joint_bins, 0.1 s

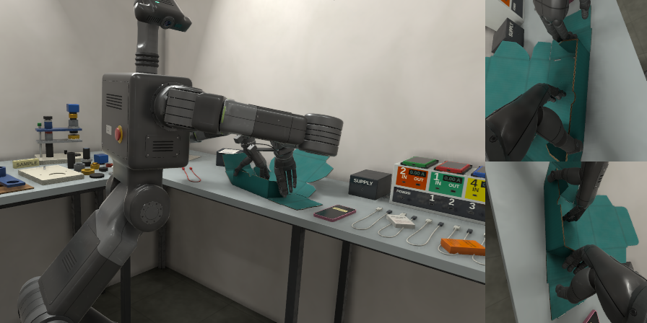R joints 82 41 -95 111 58 -57 21, 460 -102 40, 9 -22 -97, 60 79 -12, 36, tips 15 21 124, 21 72 126, 4 73 125, -12 73 122, -28 75 109. L joints 59 30 -62 101 53 -89 10, 463 109 36, -12 34 -93, -66 67 33, 96, tips 15 9 122, 21 -104 125, 4 -106 125, -13 -106 122, -28 -104 102. Torso joints 305. Base. Camera -407 -1064 395, 57 80 -19, 82 -57 5

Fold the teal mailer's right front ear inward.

129 123 129 119 140 131 110 97 128 128 128 128 128 128 128 128 128 128 128 128 128 128 128 128 128 128 128 128 128 128 255 128 128 128 128 128 128 128 128 128 128 128 128 128 128 128 128 128 128 128
